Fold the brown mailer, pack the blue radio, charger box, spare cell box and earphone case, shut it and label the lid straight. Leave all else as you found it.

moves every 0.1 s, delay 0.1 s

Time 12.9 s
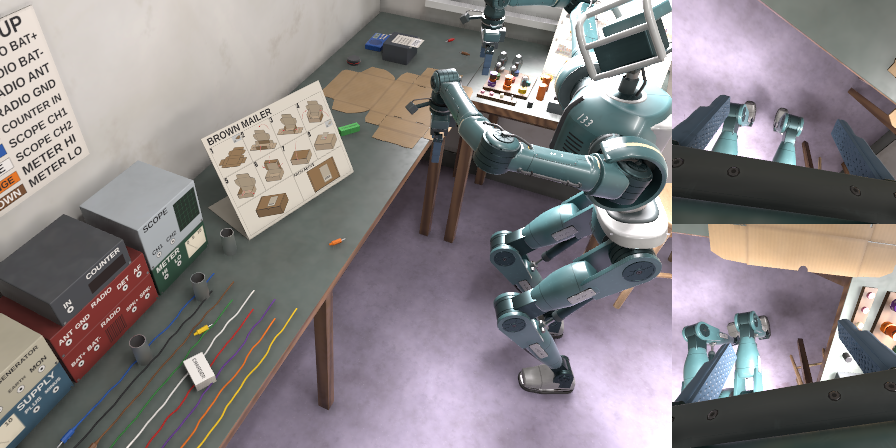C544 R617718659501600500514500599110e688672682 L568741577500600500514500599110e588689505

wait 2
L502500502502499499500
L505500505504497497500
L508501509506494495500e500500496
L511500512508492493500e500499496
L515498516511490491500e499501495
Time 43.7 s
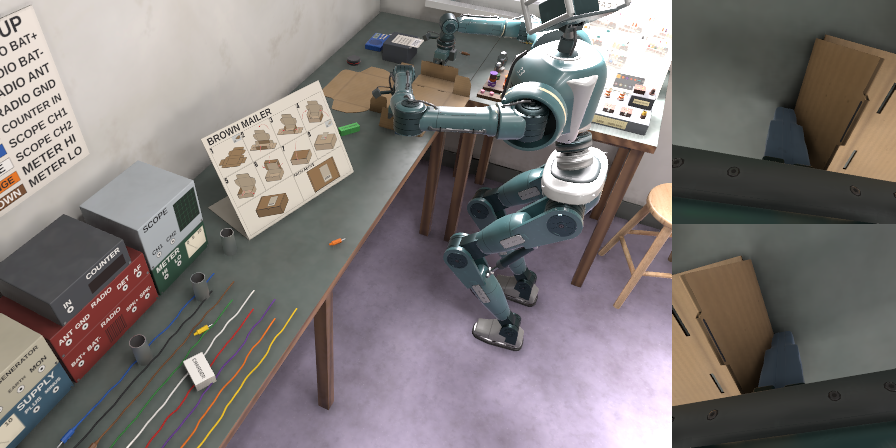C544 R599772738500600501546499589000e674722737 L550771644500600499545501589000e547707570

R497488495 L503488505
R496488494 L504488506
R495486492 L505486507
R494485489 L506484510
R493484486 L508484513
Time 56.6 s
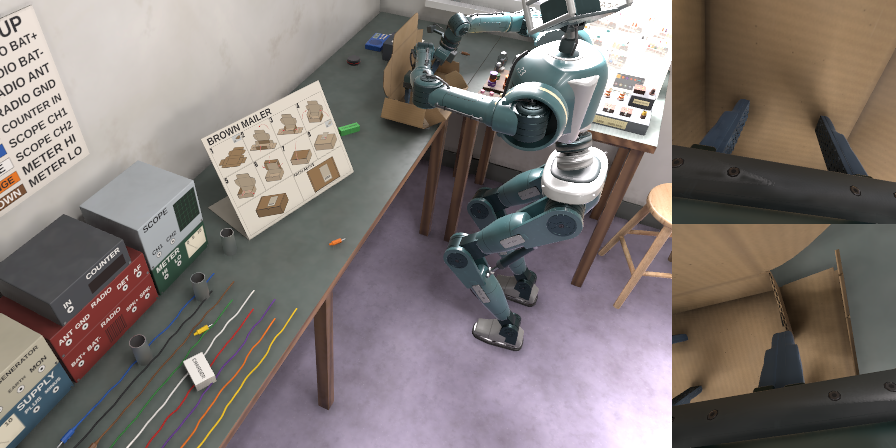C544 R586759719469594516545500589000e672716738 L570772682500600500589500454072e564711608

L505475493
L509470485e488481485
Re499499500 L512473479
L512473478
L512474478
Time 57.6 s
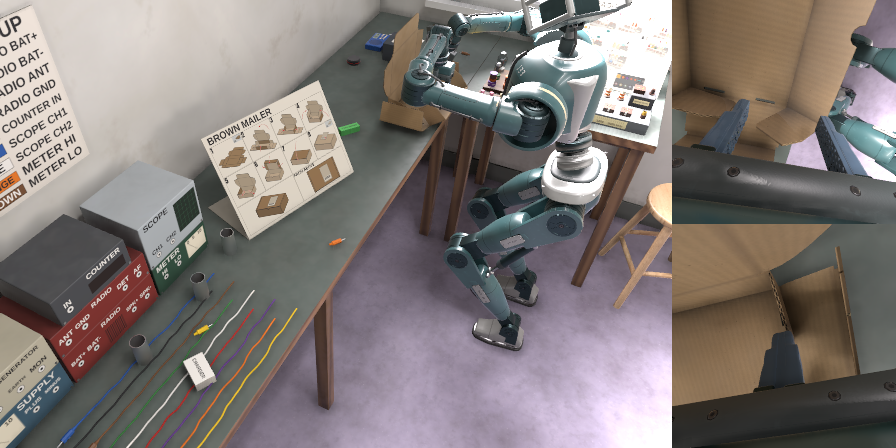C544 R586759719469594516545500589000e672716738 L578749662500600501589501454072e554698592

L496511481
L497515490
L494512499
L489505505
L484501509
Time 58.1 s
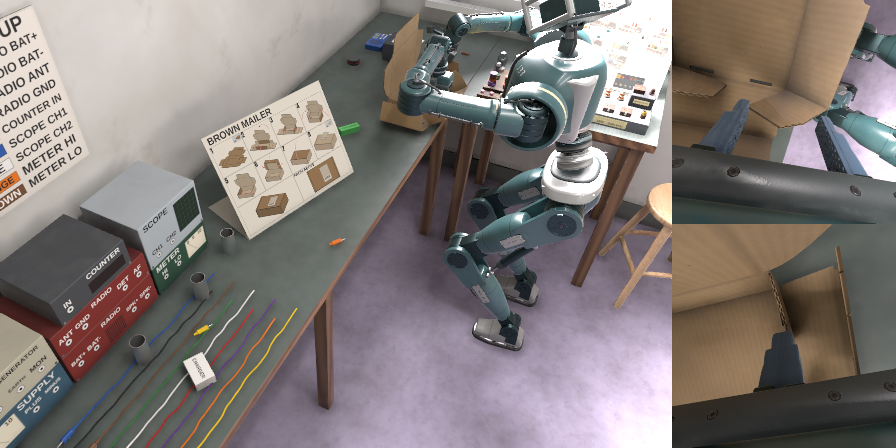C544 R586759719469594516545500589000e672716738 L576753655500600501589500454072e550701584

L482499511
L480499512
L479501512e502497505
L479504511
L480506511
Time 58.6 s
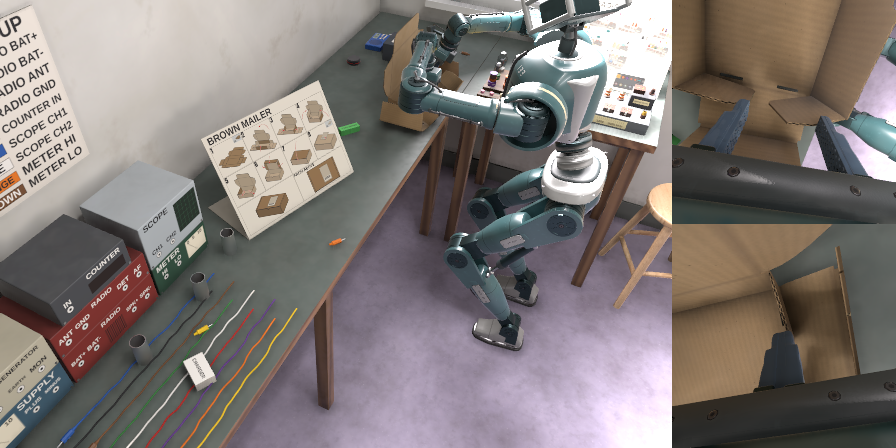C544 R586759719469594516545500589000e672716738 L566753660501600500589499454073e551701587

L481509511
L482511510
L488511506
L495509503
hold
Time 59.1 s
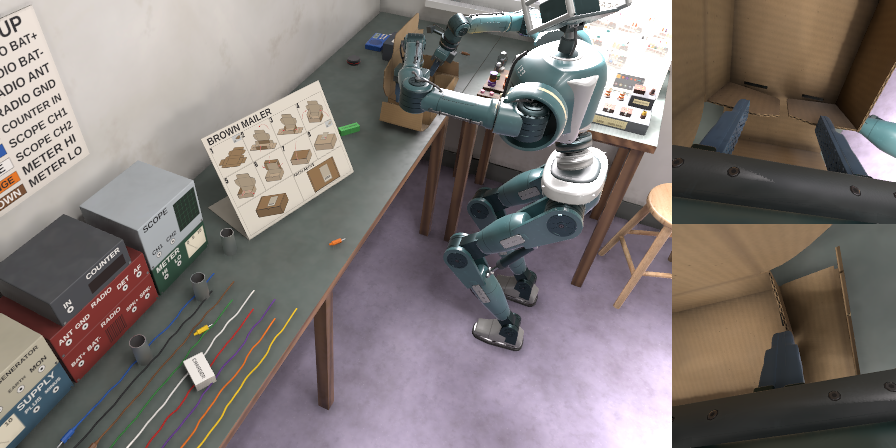C544 R586759719469594516545500589000e672716738 L559756664501600500589499454072e552702590

hold
R499492500500500500540 L499507501
R500477501500500500540 L499508501
R501461508498500499540
R505456517496500497536
R513465529494500494500
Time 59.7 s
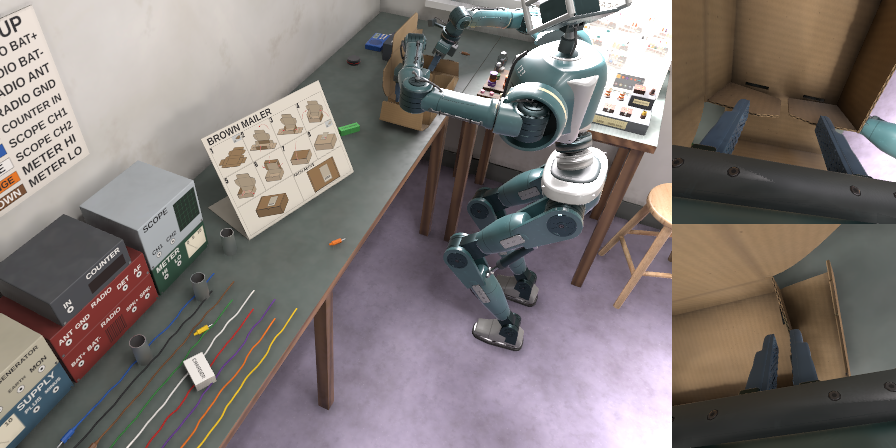C544 R586748721470594515545501589023e672712739 L559756664500600501589500454072e552702590

R522480538492499491500
R528493544490499488500e515491501
R530501544490499488500 L500509500
R529512541490500488500
R525523536492500489500
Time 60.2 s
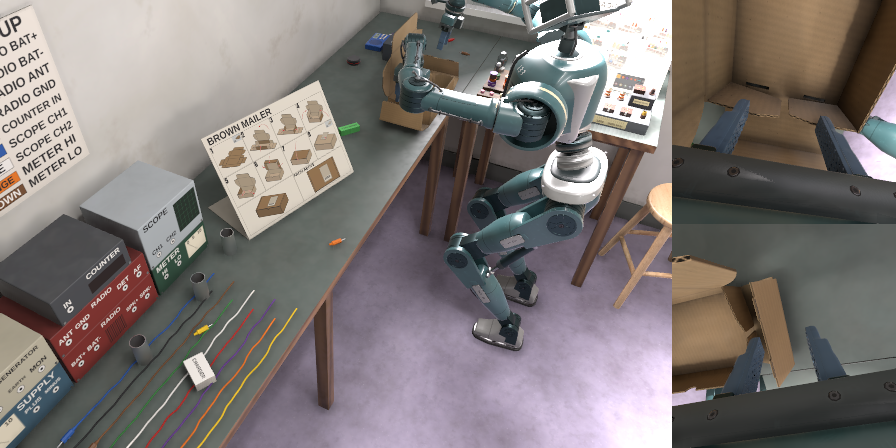C544 R599740742486599499545507589046e678708739 L559756664499600501589501454072e552702590

R515537522495500493500
R504546507497500497500
R493536489496500501500
R486518476492500504500
R483505469488500506500
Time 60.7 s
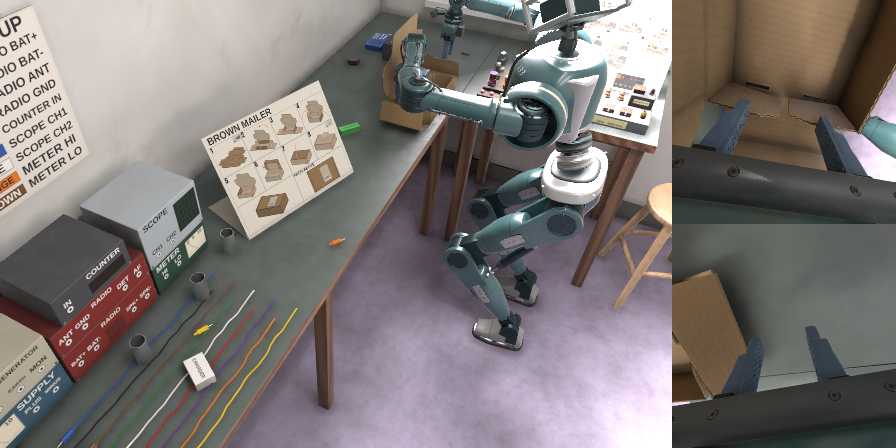C544 R604757747494599490545512588046e680712739 L559756664499600501589501454072e552702590

R483501469485500507500
R484499471483500509500e500502500
R485500472483500509500
R484499472484500508500
R483499469486499507500
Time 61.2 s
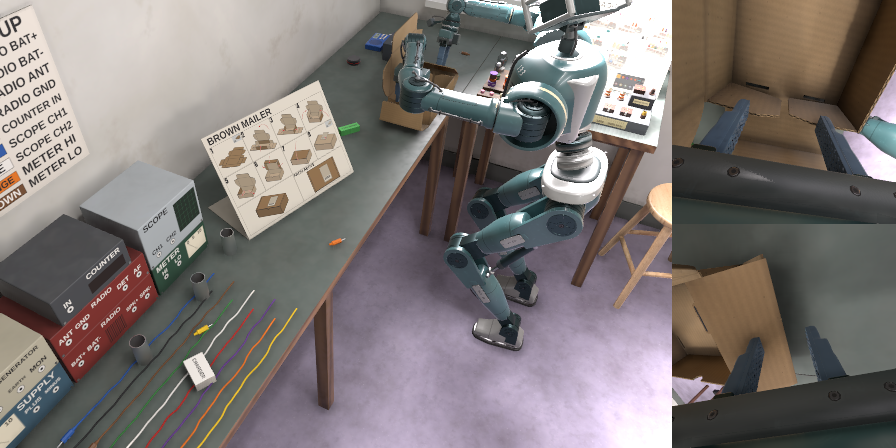C544 R596757732481592465542540581046e680715738 L559756664499600501589501454072e552702590

R484499471491499505500
R486500475498500501500
R489499481506500497500
R491498486513500494500
R494500492517502495500
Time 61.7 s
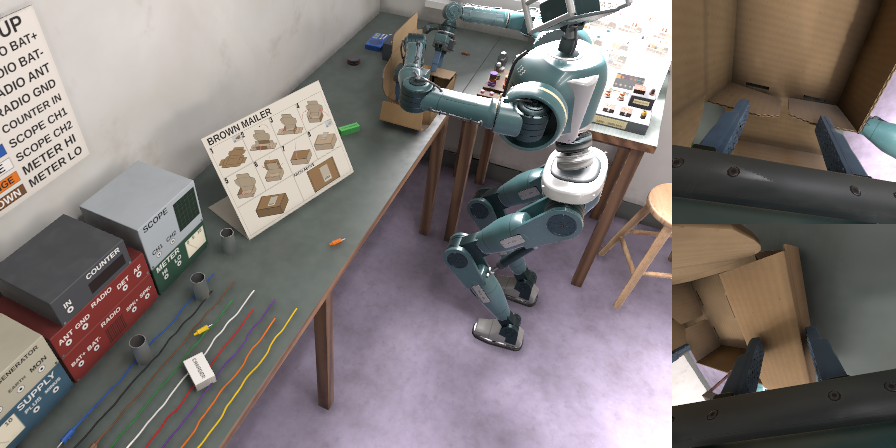C544 R589756718477587456539550577046e676717738 L559756664499600501589501454072e552702590

R495503497519503498500
R496505500521503499500
R496506500521503500500
R496509500520503504500
R496514501519502507500
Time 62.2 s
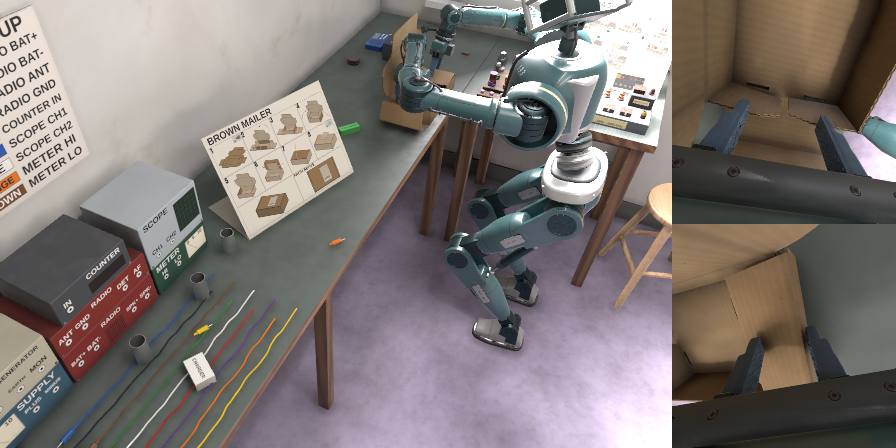C544 R587757716480597489544519588046e670715738 L559756664499600501589501454072e552702590

R496516502517502509500
R496517502516502511500
R495519503513501513500
R496519503509500514500e514505499
R497513502505500509500
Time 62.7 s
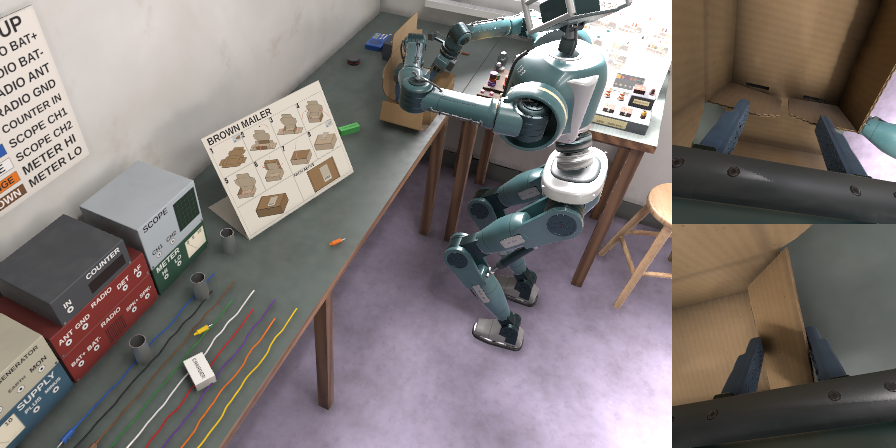C544 R585765716463591519546500589046e673718738 L559756664499600501589501454072e552702590

R499505501502500504500
hold
hold
R500501502500500499494
R501501503
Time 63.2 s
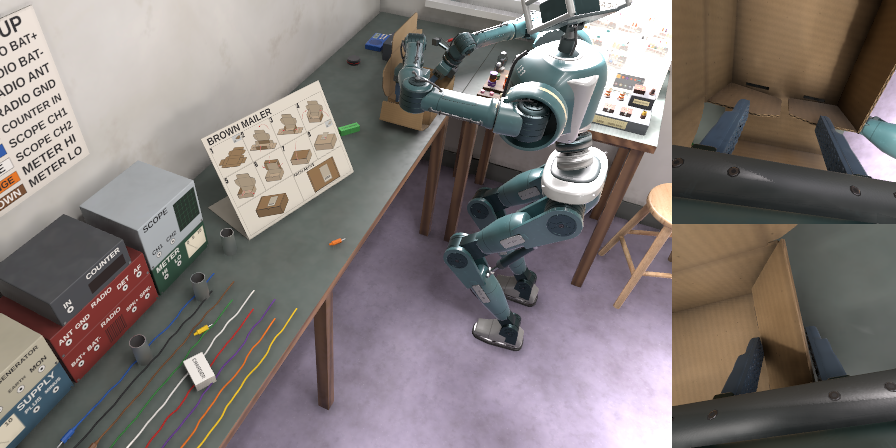C544 R584768716455586523546500589046e676719738 L559756664499600501589501454072e552702590

R501500504500500500494
R501500504500500500494
R501500504500500500494
R501499505
R502499506496500502494
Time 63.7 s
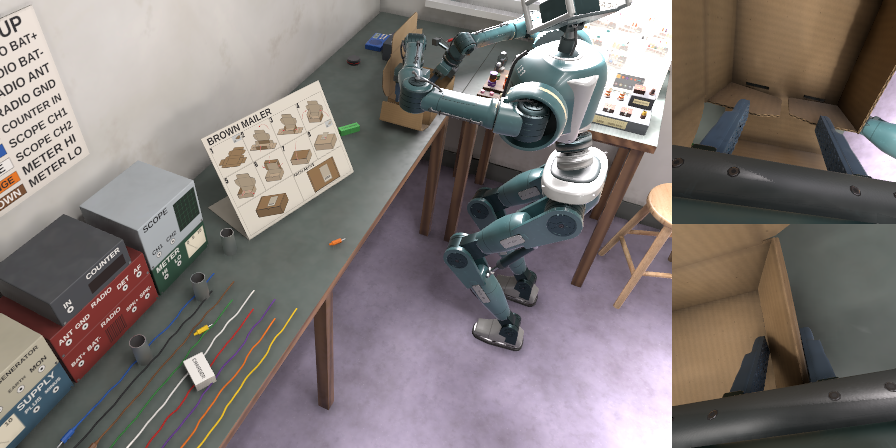C544 R585768717455586522545500589033e677718738 L559756664499600501589501454072e552702590

R502499507493501504500
R502499506496501502494
R502499506502500499500
R501500505505500498494
R501501505505500498500
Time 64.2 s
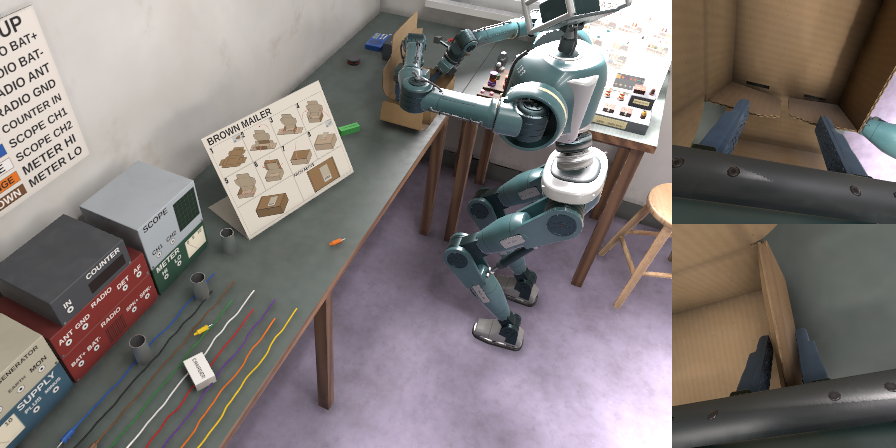C544 R585768718453586519545505589025e680718738 L559756664500600501589501454072e552702590

R501501504503500499494
hold
R500500502501501499494
hold
R499500501500500500495
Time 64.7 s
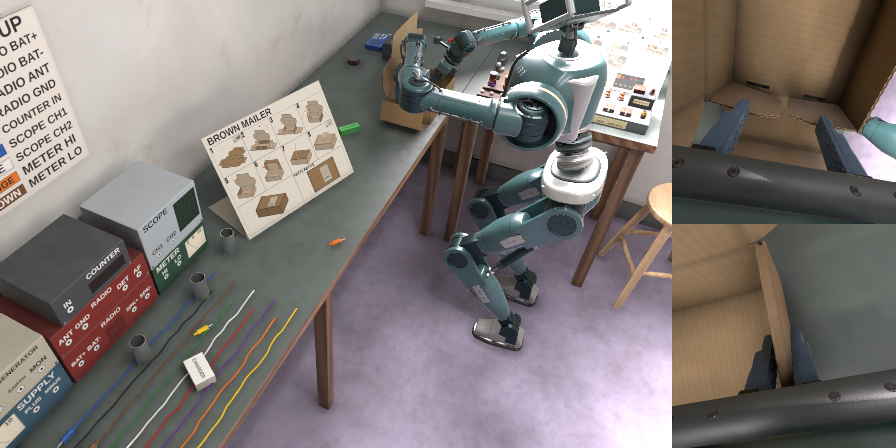C544 R586768719455586523546500589015e679718738 L559756664500600501589501454072e552702590

hold
R499500500500500500496
R499500500
R499501500500500500496
hold
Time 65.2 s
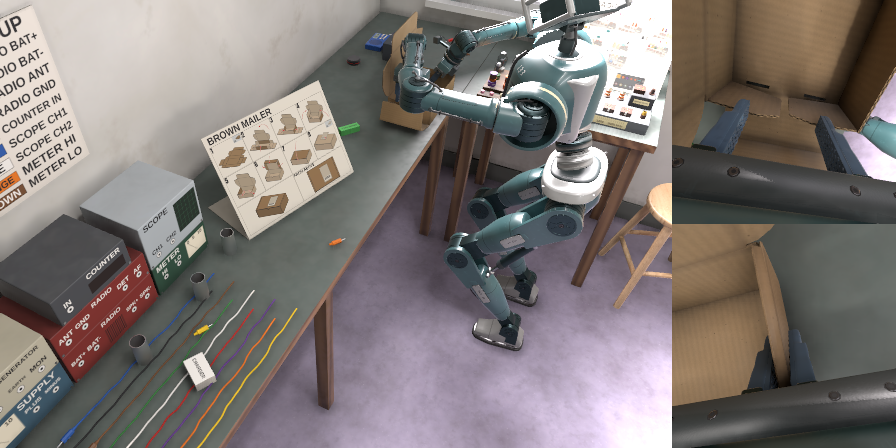C544 R586768720455586523546500589011e679718738 L559756664499600501589501454072e552702590

R498501499498500501500
R498500499495500502500
R498500499492499504497
R498499499491500505500
R498498499490499505500
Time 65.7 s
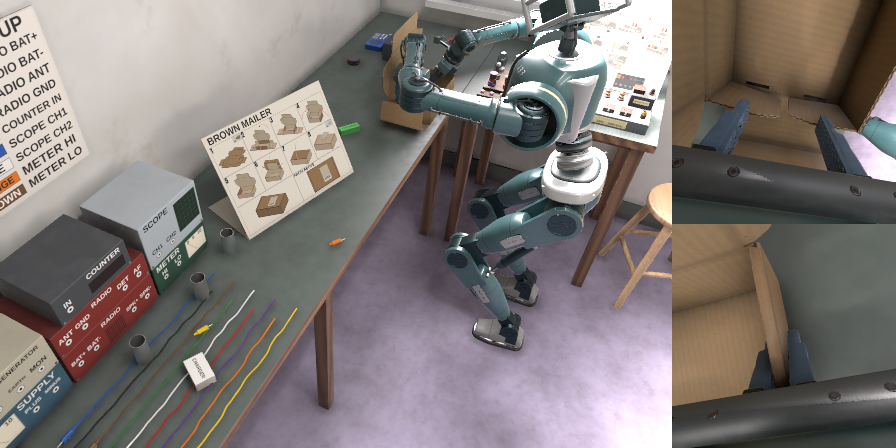C544 R586768720454587521546503589010e680718738 L559756664500600501589501454072e552702590

R499498499495499503504
R500498498499499500500
R500498498503499499500
R500500498504500498500
R499500498502499499504
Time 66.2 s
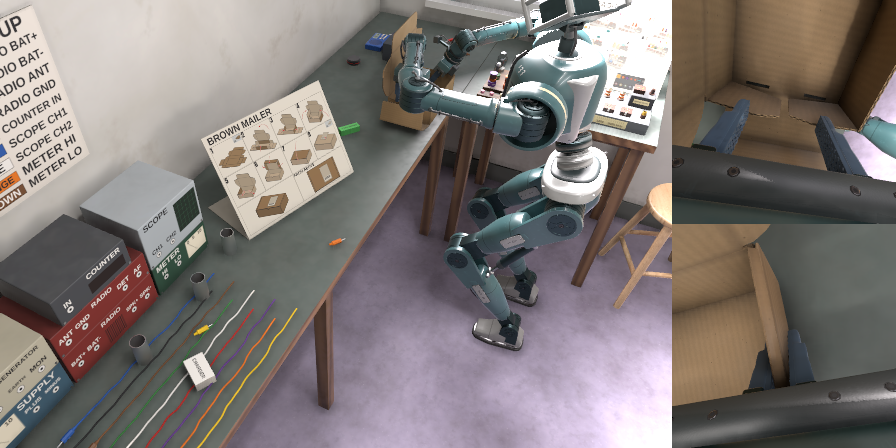C544 R586768720455586522546502589010e680718738 L559756664500600501589501454072e552702590

hold
R499501498499500501504
hold
hold
hold
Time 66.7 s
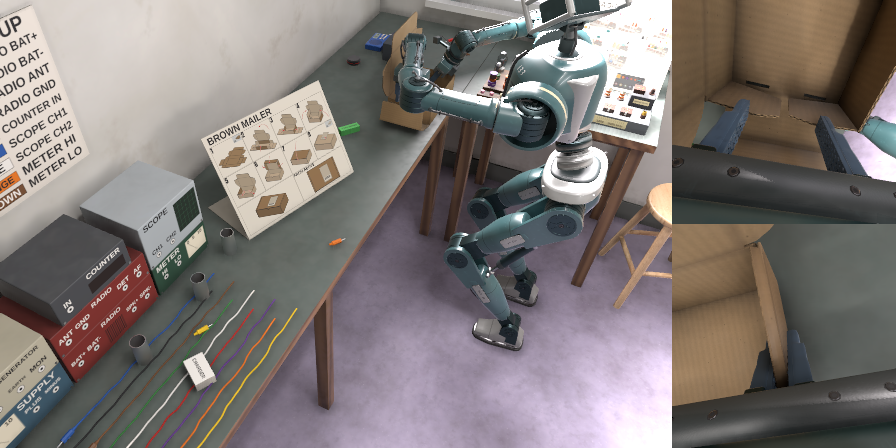C544 R586768720456586524546499589008e679718738 L559756664499600501589501454072e552702590

hold
R499502498499500501510
hold
R499503499
R501503502499500500500
hold
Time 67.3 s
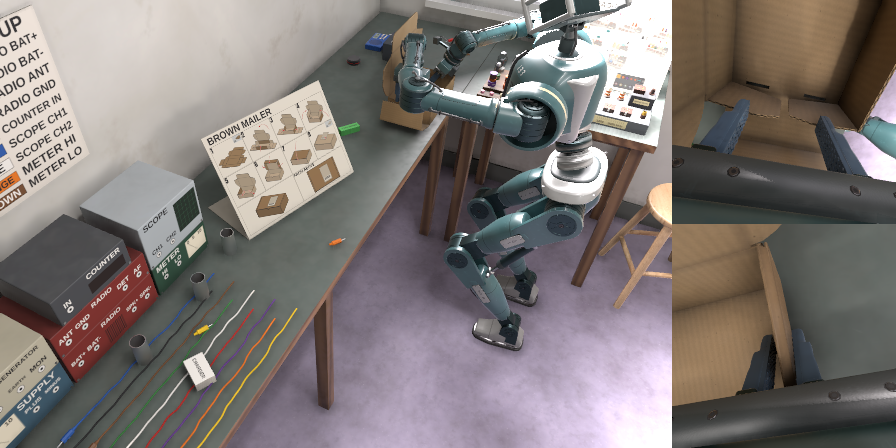C544 R586768719455586523546500589018e679718738 L559756664500600501589501454072e552702590

R500502502500500500491
R500502501
hold
R500501501500500499500
hold
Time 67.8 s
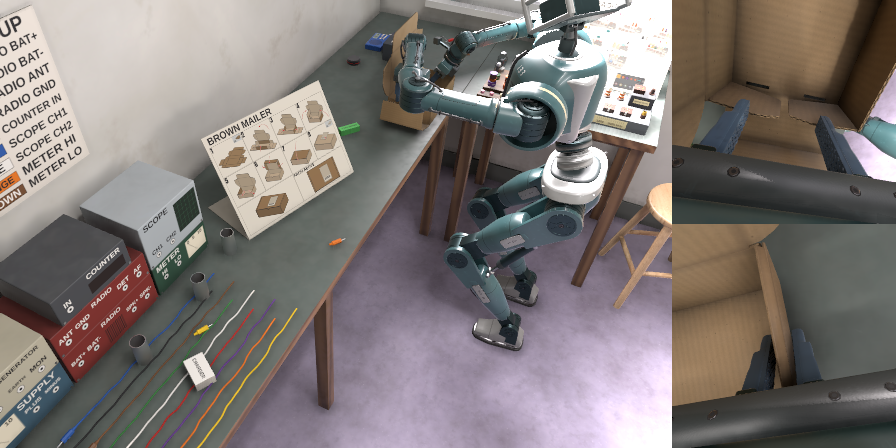C544 R586769720454586523546501589019e679718738 L559756664500600501589501454072e552702590

hold
hold
hold
R500505500
R500509500
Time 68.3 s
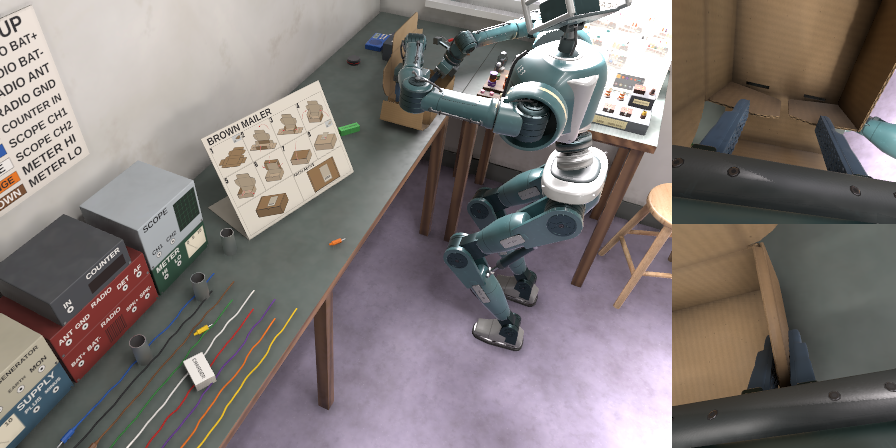C544 R586769720455586523545500589011e679718738 L559756664500600501589501454072e552702590

R500512500
R500513500
R500514500
R499515500
R499515500
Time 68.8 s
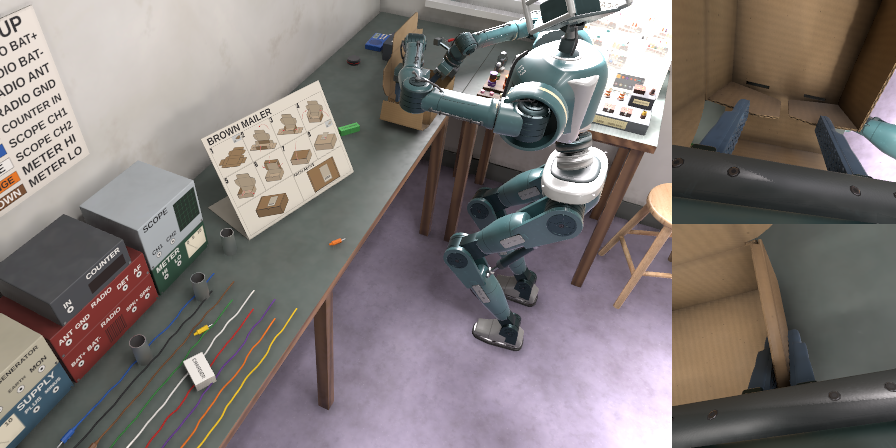C544 R586770720455586523546500589011e680719738 L559756664500600501589501454072e552702590

hold
R499514500
hold
R499513500500500500495
R498514500500500501495
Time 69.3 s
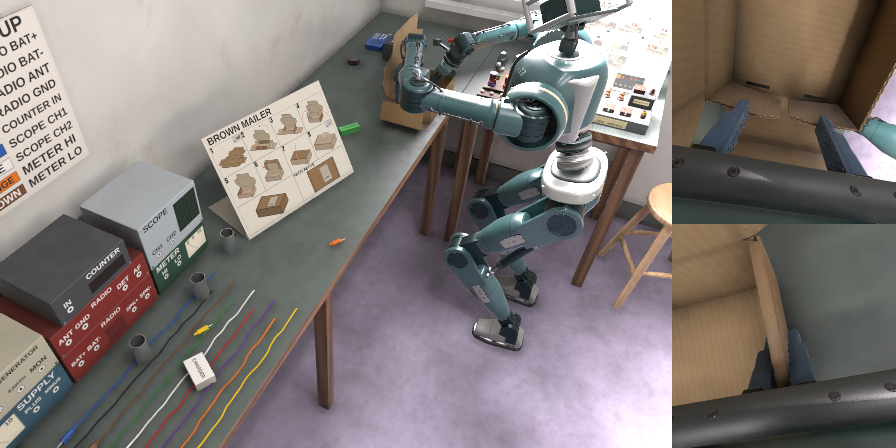C544 R586770720456587523546500589011e679719738 L559756664500600501589501454072e552702590

R498514500500500501495
hold
hold
hold
hold
R498515499
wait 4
R498515499500499501532
hold
hold
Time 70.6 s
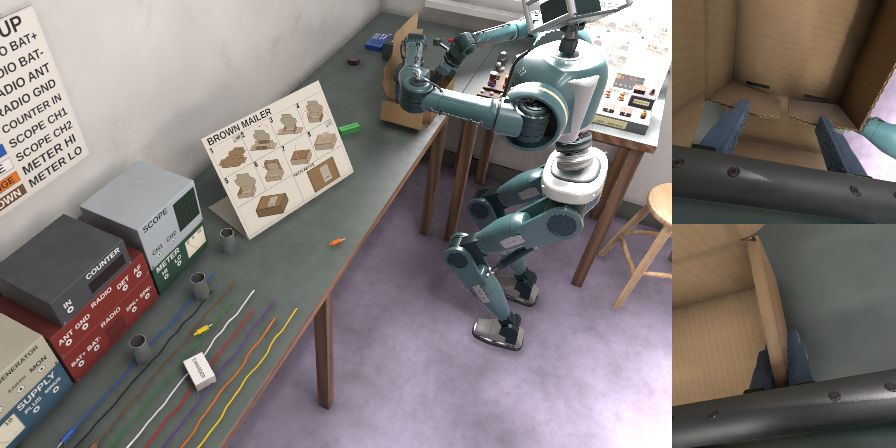C544 R586771720456587522545501589018e679719738 L559756664500600501589501454072e552702590

hold
hold
hold
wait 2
R498508501
R499501501
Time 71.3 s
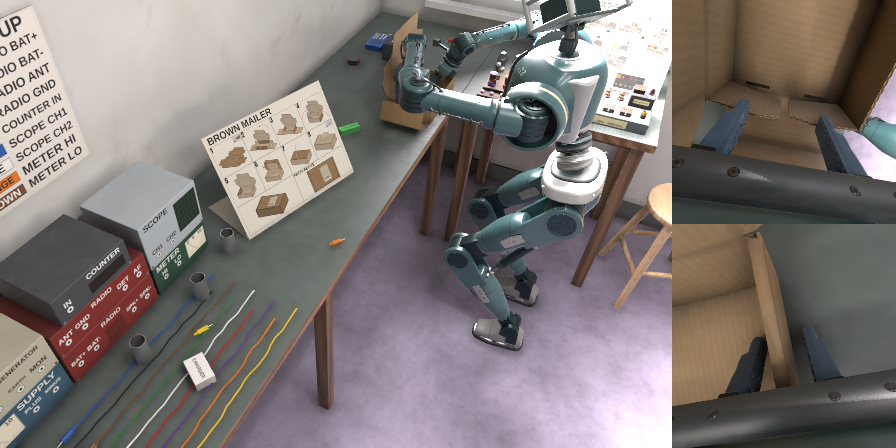C544 R586771720456587521545501589040e679719738 L559756664500600501589501454072e552702590

R499497501499501497500
R501497500495501489500
R502497499491500482500e478494501
R503497498490500480500
R503496498489500479500
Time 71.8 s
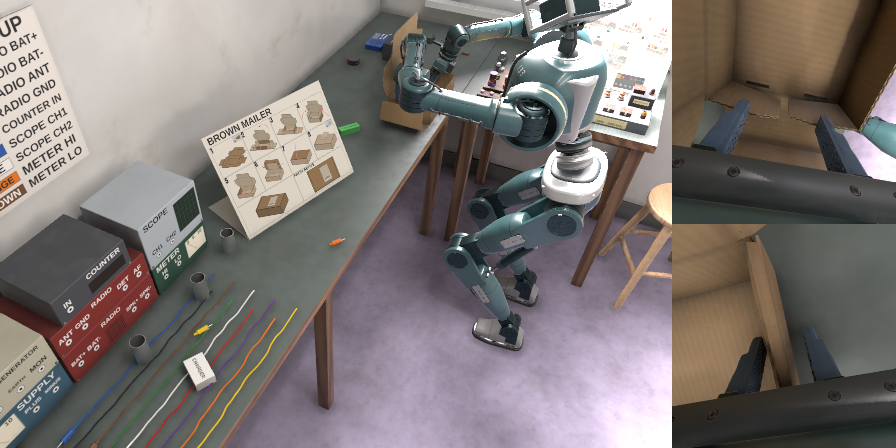C544 R588769719477597512546500589040e671717738 L559756664499600501589501454072e552702590

R504496497489500479500
R503496498491499483500
hold
hold
hold
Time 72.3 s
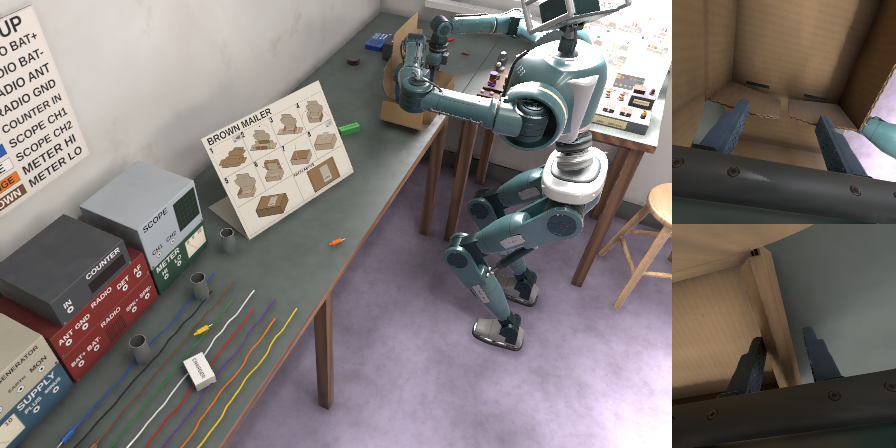C544 R589767719499600500545501589040e662717737 L559756664499600501589501454072e552702590

hold
hold
R499502501
hold
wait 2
R498503501505501508468
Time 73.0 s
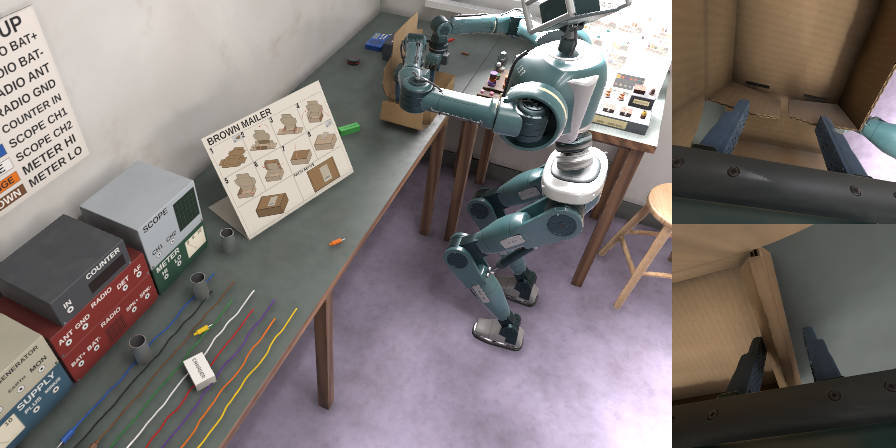C544 R589767719499600500545500589040e662717737 L559756664499600501589501454072e552702590

R496504502509501517500
R495503503511500521500
R494502503511500521500
R494501503511500521500
R495501502509500520500
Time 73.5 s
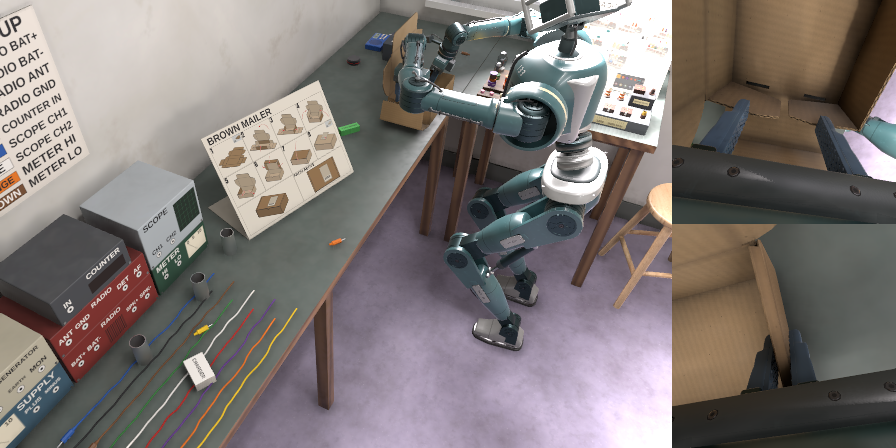C544 R587768720469594516546500589011e672718738 L559756664499600501589501454072e552702590

R496501501501500516500
R497502501493500510500
R498502501495501504500
R499502502501501500500
R499502502504500498500
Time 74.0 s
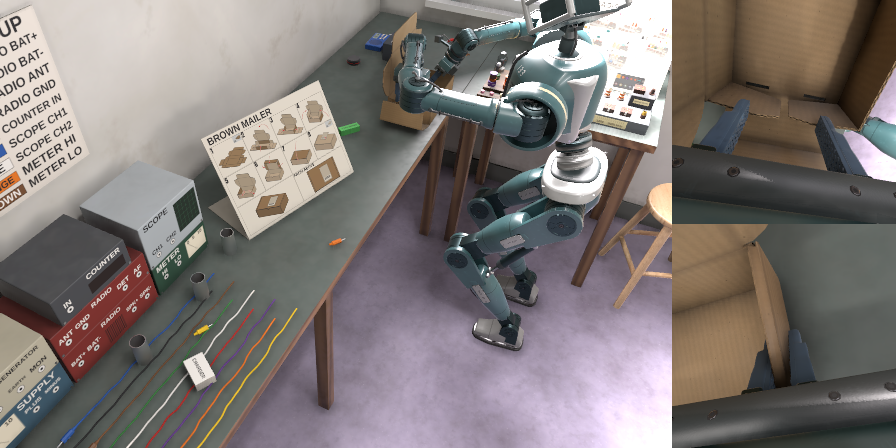C544 R586768720453586518546507589011e682718738 L559756664500600501589501454072e552702590

R499502501505500498500
hold
hold
hold
R499508501500501499500e497500500
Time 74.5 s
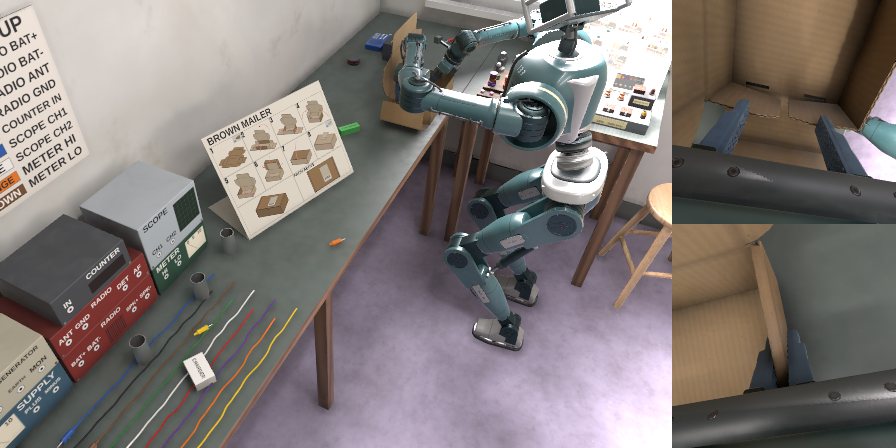C544 R586768720454586523545501589009e680718738 L559756664499600501589501454072e552702590

R499513501e497501500
R499516501
R499517501
R499516500
R499518500
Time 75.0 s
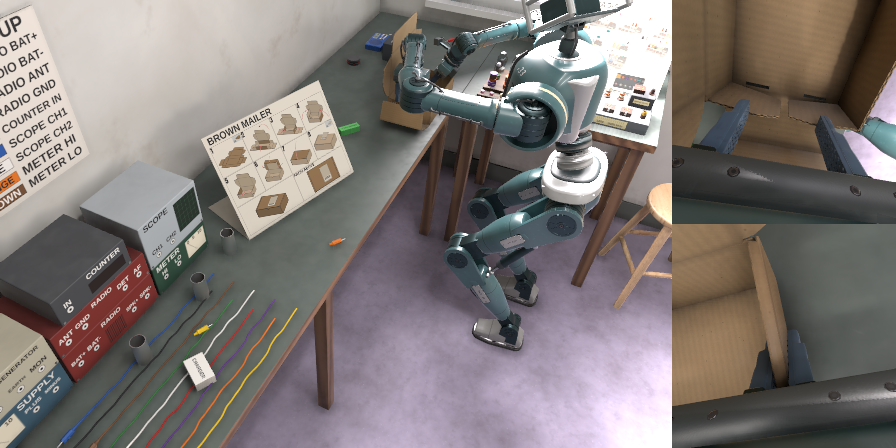C544 R586770720454586523545500589009e680718738 L559756664499600501589501454072e552702590

R499520500
R499522501
R499521501500500499500
hold
hold
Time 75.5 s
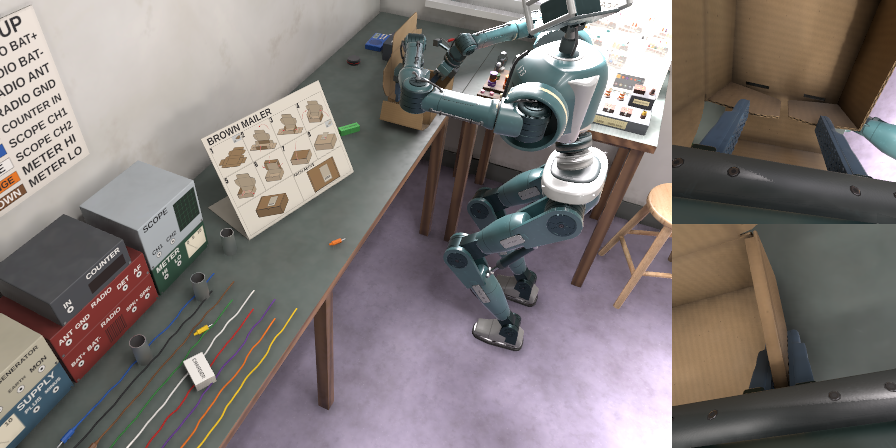C544 R586771720455586523545500589009e679718738 L559756664500600501589501454072e552702590

R499519501500500500530
hold
hold
hold
R498517501501501501500
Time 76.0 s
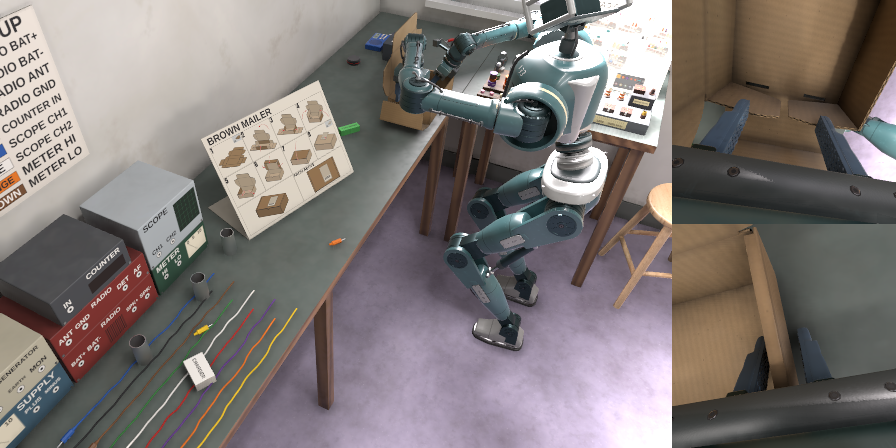C544 R586771720456587522545501589039e679719738 L559756664500600501589501454072e552703590

hold
R498517502
hold
R498512502
R499503502
R499498501500501497500
R500497500495501489500
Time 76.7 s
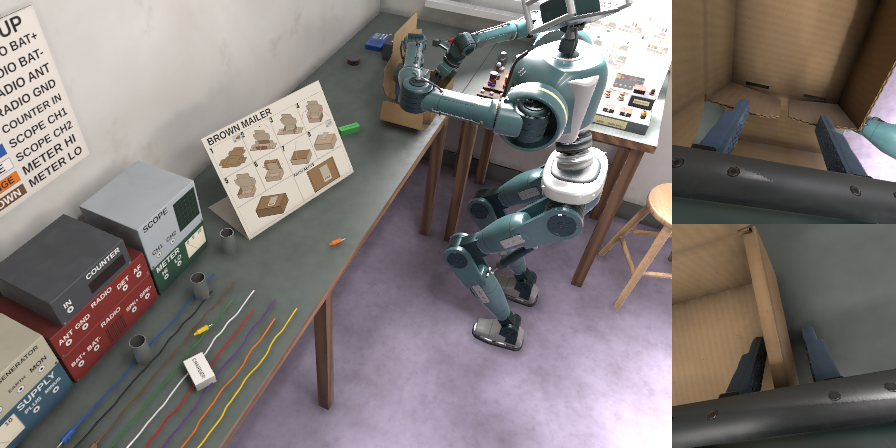C544 R587771720457588521545501589039e678718738 L559756664500600501589501454072e552702590

R501496499491500483500
R503496498490500480500
R504496497489500479500
R504495497489500479500
R503496498491499483500
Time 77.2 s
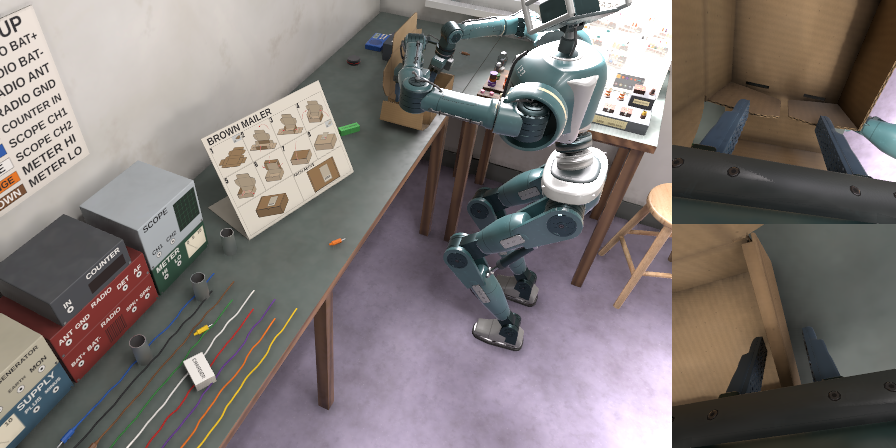C544 R588769719484598508546500589039e668718738 L559756664500600501589501454072e552702590

hold
hold
hold
R499508501e500499500 L500494500500500500474
R499515501 L499478499500499500500
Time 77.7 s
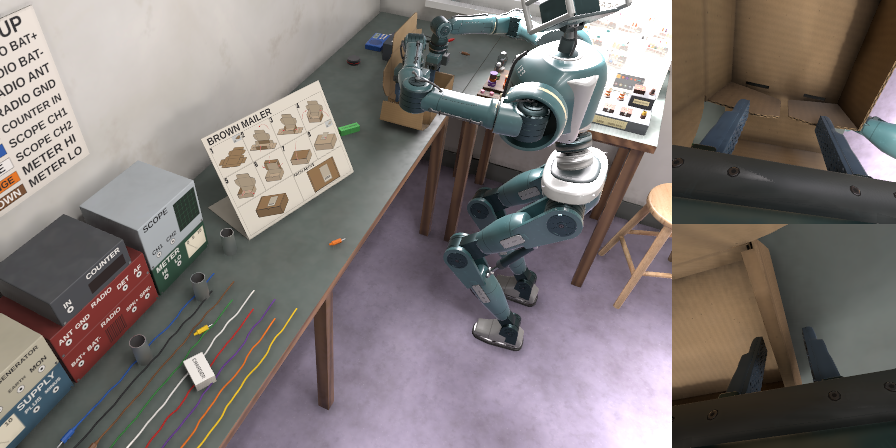C544 R589768719499600500545500589039e662717737 L559756664500600501589501454071e552702590

R500518500 L497463492501492500500
R501516499 L494460482501483499500
R500510500 L489471473501470498500e492485471
R500509500 L484485469501459497500e491491465
L483496468501453497500e492496465
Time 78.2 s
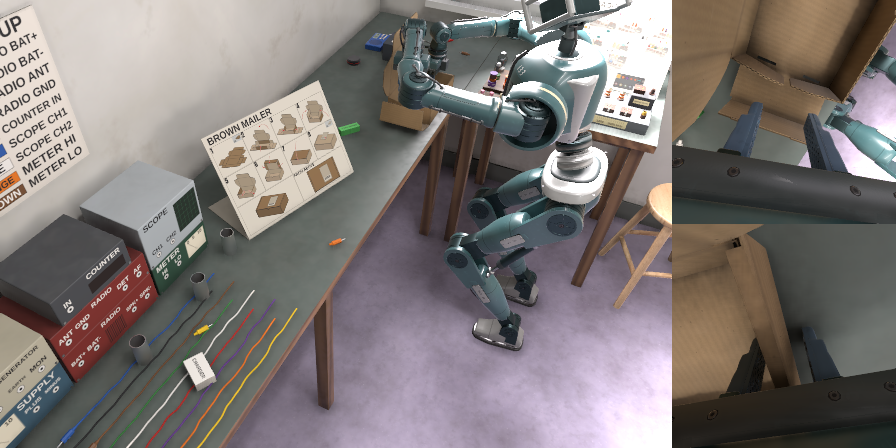C544 R589773719499600500545501589039e662718736 L556740658500600502597500477046e550695583

L484500470501453497500e493501464
L484502470501453496500e495502465
L483504470501453496500e497501464
L484513471500453495500
L486522474500456495500
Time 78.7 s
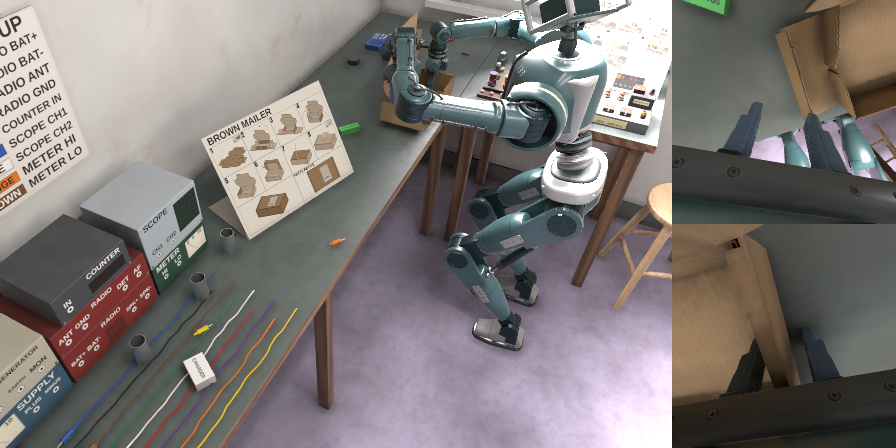C544 R589773719499600499545501589039e662719737 L548740641502600506581495558046e547694564

L491537484500469496500
L497544497501483498500
L506534514504493497500
L512517526508498496500
L515504532512500494500
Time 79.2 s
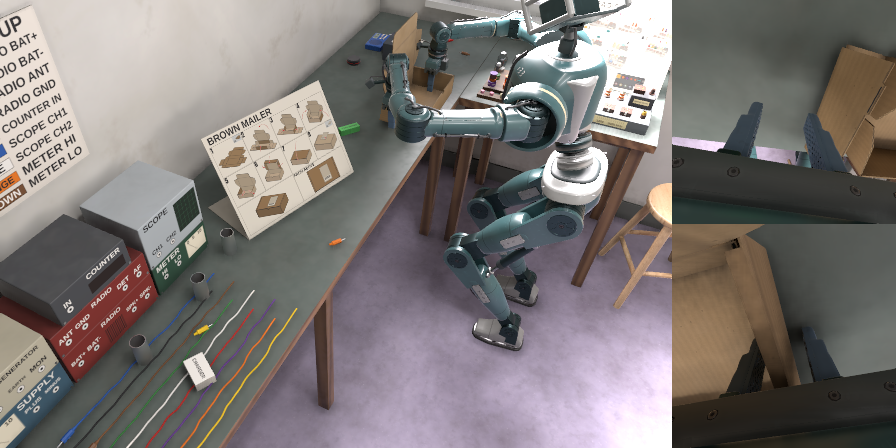C544 R589773719499600499545501589039e662719737 L546757637506599512544487589046e546705557

L516500532515501492500e500509504
L514499530517501491500
L514500528517500491500
L514500529516500492500
L515499532514500493500
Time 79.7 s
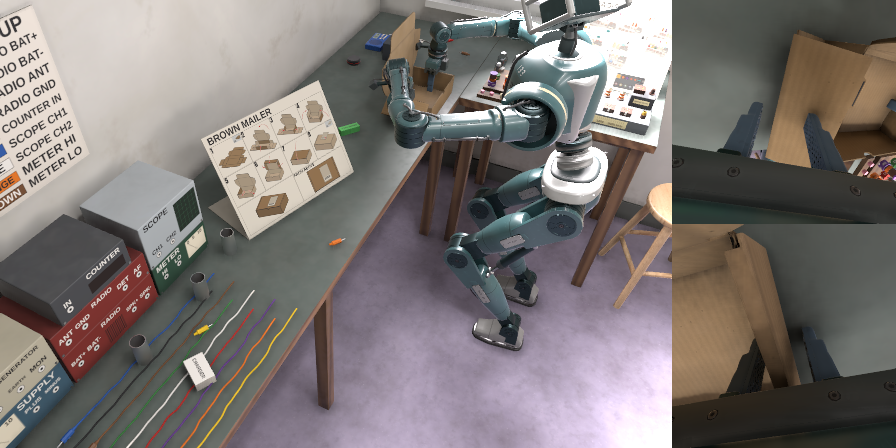C544 R589773719499600499545501589039e662718737 L554757653519590539540457581046e547712558

L515499531509500495500
L513500527502500499500
L510498520494500503500
L507498515488500507500
L503500509486499511500
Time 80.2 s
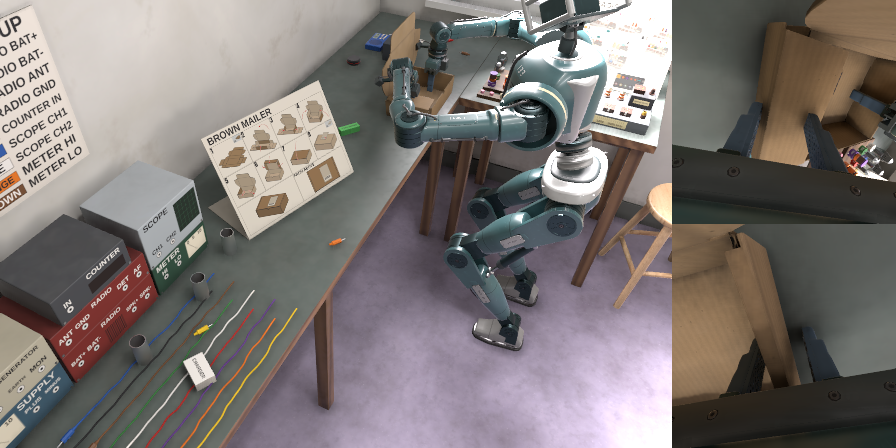C544 R589773719499600499545501589039e662718737 L560756666521588542539453579046e547711570

L500503505486498515500
L498505503487497517500e506477528
L498506503488497517500e508478529
Re498503499 L497510503491497518500
L497514503495498519500
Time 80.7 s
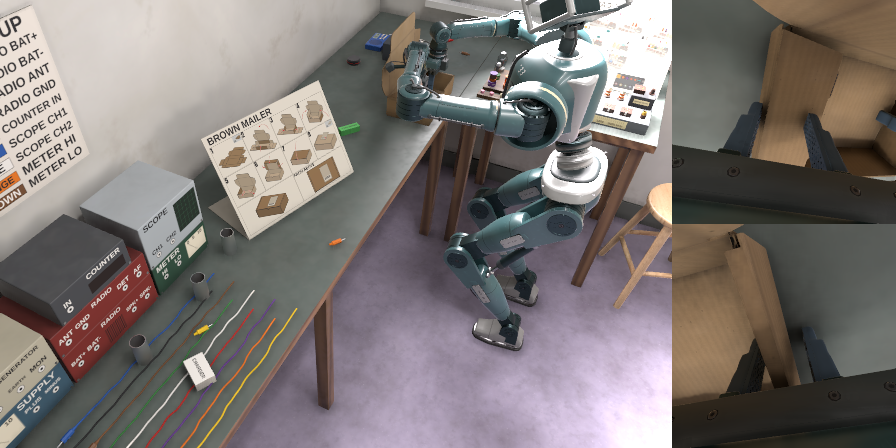C544 R589773719499600499545501589039e662719736 L561757668497597523544481588046e550702582

L497515504498499520500
L497518503500499519500
L496518503503499518500
L497519502506499516500
L498513502505500510500
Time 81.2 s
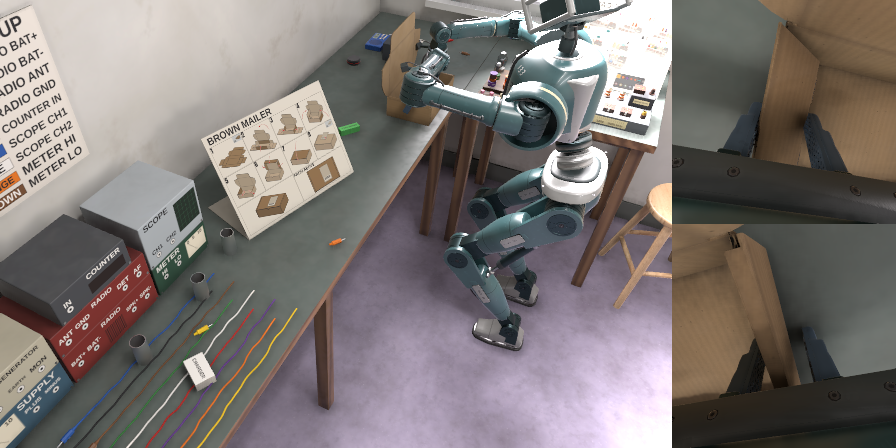C544 R589773719499600499545501589039e662718736 L559764669463591519545499589046e553699591

hold
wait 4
L498501500
hold
hold
L497501497499500500462
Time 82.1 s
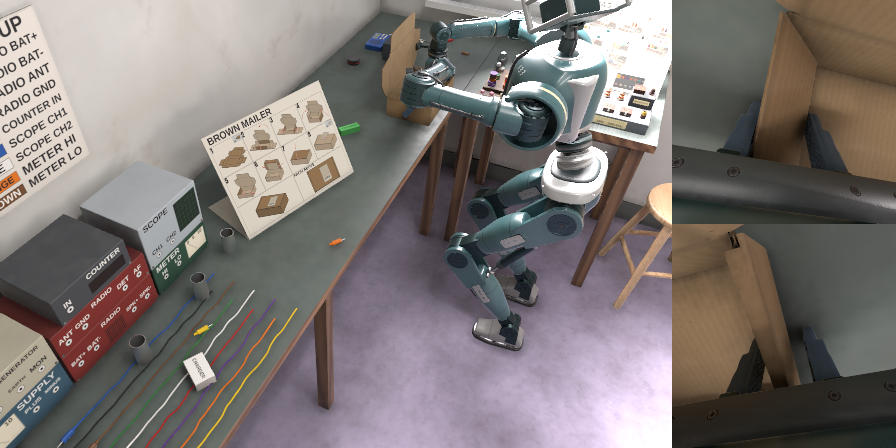C544 R589773719498600499545501589039e662718736 L559768670456587523545499589046e553700592

L495501493
L494501491501499499500
L495499493504499498500
L496498496507500497500
L499498499509501496500
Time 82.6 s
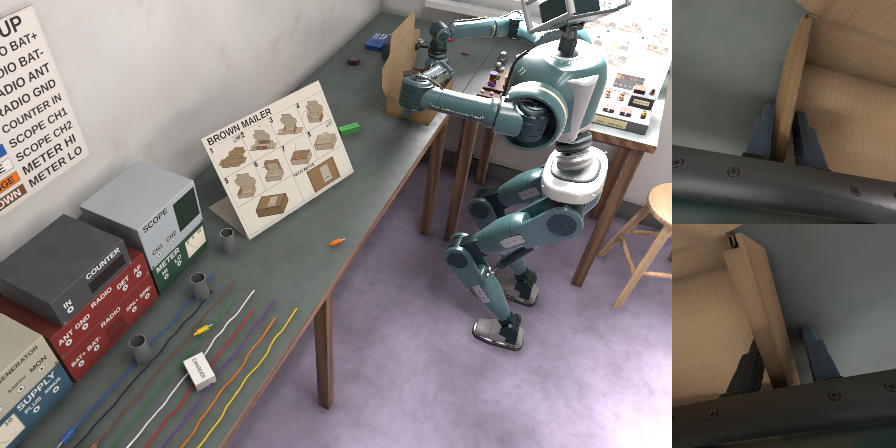C544 R588773718498600499545502589039e662718736 L557768666458587526544495589014e551701586

L500499502504500498500
L500497502498500501500
L500498502496500502500
L501499502496500503500
L501499502
